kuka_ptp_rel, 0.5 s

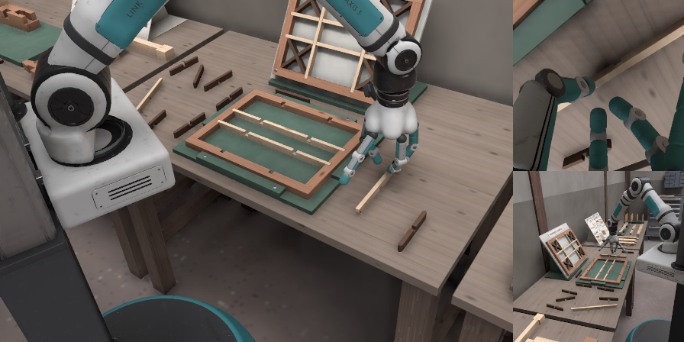R joints 17 41 97 0 41 50, 596 -159 56, 0 0 -100, 40 -92 0, 22, tips 0 -19 146, 113 -37 129, 11 16 147, -11 15 147, -113 -36 129. Torso joints 622. Base. Camera -15 -822 769, 33 70 -63, 87 -48 -8

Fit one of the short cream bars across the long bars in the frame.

PTP_REL {A1 0.06, A2 0.34, A3 -0.33, A4 0.00, A5 -0.01, A6 -0.05}
GRIP(22.7)
